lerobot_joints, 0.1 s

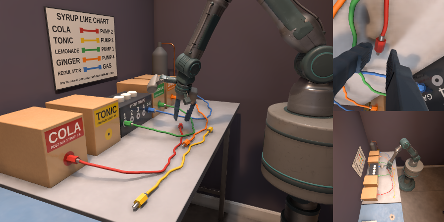R joints -35 34 121 -54 21 134, 483 229 57, 32 -12 -94, 73 66 16, 31. Torso joints 236. Base. Camera -217 977 382, 69 -67 -28, -70 -72 0
{"j1.pos": -34.9, "j2.pos": 34.1, "j3.pos": 121.5, "j4.pos": -53.8, "j5.pos": 20.8, "j6.pos": 134.4, "grip.pos": 34, "t1.pos": 236.4, "forward.pos": 0.0, "left.pos": 0.0, "turn_left.pos": 0.0}

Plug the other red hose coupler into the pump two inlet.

{"j1.pos": -34.5, "j2.pos": 36.1, "j3.pos": 121.6, "j4.pos": -59.1, "j5.pos": 19.2, "j6.pos": 138.6, "grip.pos": 34, "t1.pos": 236.3, "forward.pos": 0.1, "left.pos": 0.0, "turn_left.pos": 0.0}
